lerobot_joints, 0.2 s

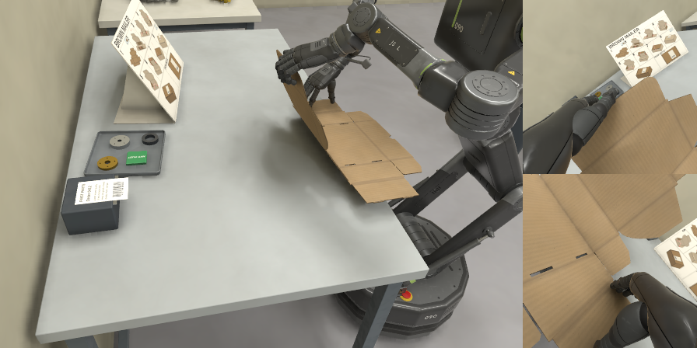R joints 40 71 -82 123 16 -40 61, 345 -248 815, 3 1 -100, 93 36 3, 96, tips 15 -13 122, 21 106 124, 4 107 125, -13 107 122, -28 104 102. L joints 80 30 -79 106 47 -68 68, 511 2 1049, 8 -21 -97, -96 26 -14, 0, tips 65 -96 80, 23 -81 104, 5 -84 111, -13 -79 106, -31 -69 91. Torso joints 351. Base. Camera 832 907 1551, -19 -74 -65, -98 21 4
{"right_j1.pos": 39.8, "right_j2.pos": 71.1, "right_j3.pos": -82.1, "right_j4.pos": 123.4, "right_j5.pos": 15.7, "right_j6.pos": -40.4, "right_j7.pos": 60.7, "right_grip.pos": 100, "right_thumb_x.pos": 14.9, "right_thumb_y.pos": -13.4, "right_thumb_z.pos": 122.1, "right_index_x.pos": 21.1, "right_index_y.pos": 105.8, "right_index_z.pos": 124.2, "right_middle_x.pos": 4.2, "right_middle_y.pos": 107.2, "right_middle_z.pos": 125.3, "right_ring_x.pos": -12.5, "right_ring_y.pos": 106.7, "right_ring_z.pos": 121.6, "right_little_x.pos": -28.1, "right_little_y.pos": 104.4, "right_little_z.pos": 102.2, "left_j1.pos": 79.7, "left_j2.pos": 29.8, "left_j3.pos": -78.7, "left_j4.pos": 106.2, "left_j5.pos": 47.3, "left_j6.pos": -67.9, "left_j7.pos": 67.5, "left_grip.pos": 0, "left_thumb_x.pos": 64.5, "left_thumb_y.pos": -95.8, "left_thumb_z.pos": 79.9, "left_index_x.pos": 22.6, "left_index_y.pos": -80.5, "left_index_z.pos": 104.5, "left_middle_x.pos": 4.7, "left_middle_y.pos": -84.2, "left_middle_z.pos": 111.4, "left_ring_x.pos": -13.3, "left_ring_y.pos": -78.6, "left_ring_z.pos": 105.6, "left_little_x.pos": -31.2, "left_little_y.pos": -68.7, "left_little_z.pos": 91.2, "t1.pos": 351.3, "forward.pos": 0.0, "left.pos": 0.0, "turn_left.pos": 0.0}

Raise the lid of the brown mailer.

{"right_j1.pos": 40.1, "right_j2.pos": 70.9, "right_j3.pos": -82.4, "right_j4.pos": 123.0, "right_j5.pos": 16.9, "right_j6.pos": -40.9, "right_j7.pos": 60.2, "right_grip.pos": 94, "right_thumb_x.pos": 16.5, "right_thumb_y.pos": -9.9, "right_thumb_z.pos": 123.7, "right_index_x.pos": 21.1, "right_index_y.pos": 105.6, "right_index_z.pos": 124.3, "right_middle_x.pos": 3.4, "right_middle_y.pos": 105.0, "right_middle_z.pos": 126.3, "right_ring_x.pos": -12.6, "right_ring_y.pos": 106.7, "right_ring_z.pos": 121.6, "right_little_x.pos": -28.1, "right_little_y.pos": 104.3, "right_little_z.pos": 102.2, "left_j1.pos": 80.6, "left_j2.pos": 31.1, "left_j3.pos": -77.9, "left_j4.pos": 117.1, "left_j5.pos": 47.2, "left_j6.pos": -74.2, "left_j7.pos": 74.1, "left_grip.pos": 0, "left_thumb_x.pos": 64.1, "left_thumb_y.pos": -95.7, "left_thumb_z.pos": 80.1, "left_index_x.pos": 22.6, "left_index_y.pos": -79.5, "left_index_z.pos": 104.4, "left_middle_x.pos": 4.7, "left_middle_y.pos": -84.3, "left_middle_z.pos": 111.4, "left_ring_x.pos": -13.2, "left_ring_y.pos": -78.8, "left_ring_z.pos": 105.3, "left_little_x.pos": -31.2, "left_little_y.pos": -68.6, "left_little_z.pos": 91.3, "t1.pos": 350.1, "forward.pos": -0.1, "left.pos": 0.1, "turn_left.pos": 0.0}
